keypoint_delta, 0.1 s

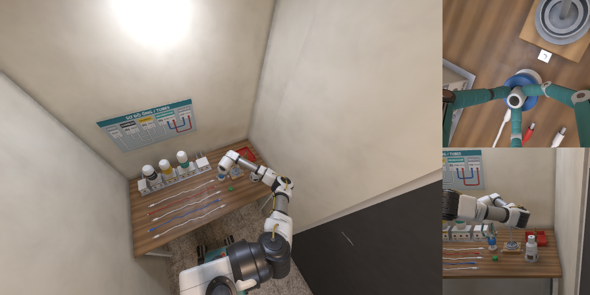R -3 1099 583, -9 95 29, 29 30 -91, 17, tips 0 -14 198, 13 7 199, -13 8 199. Base. Camera 1211, 0 79 61, 100 0 0

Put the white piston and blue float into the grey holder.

R500445507508510476500498502t500510496i483491493m518490493 B500500500
